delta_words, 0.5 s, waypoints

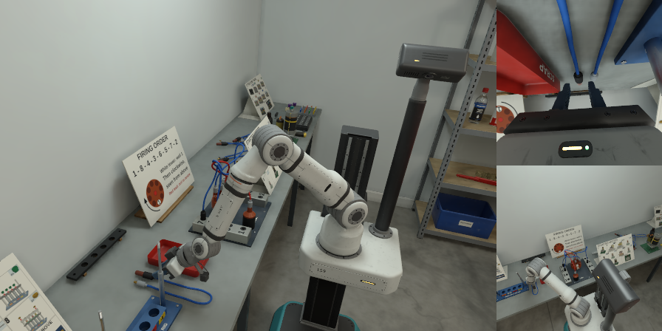R -245 865 892, -72 67 20, -28 -1 -96, 34. Base. Camera 1716, 3 45 89, 100 -6 0

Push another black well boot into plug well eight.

R left 21 down 19 away 7 ccw 1
